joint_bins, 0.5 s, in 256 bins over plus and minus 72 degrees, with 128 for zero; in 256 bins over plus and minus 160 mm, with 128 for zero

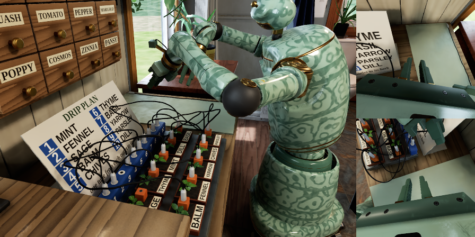R joints 130 7 -86 98 -114 75 -6, 538 143 152, 28 50 -82, 96 -20 20, 21. L joints 120 62 -77 115 -122 80 6, 641 234 165, 60 -31 -74, -44 -90 1, 21. Torso joints 88. Base. Camera 362 1096 463, 19 -88 -44, -98 -21 -1

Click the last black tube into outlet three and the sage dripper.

128 141 110 117 135 128 65 50 138 108 126 157 121 159 168 48 128 128 128 128
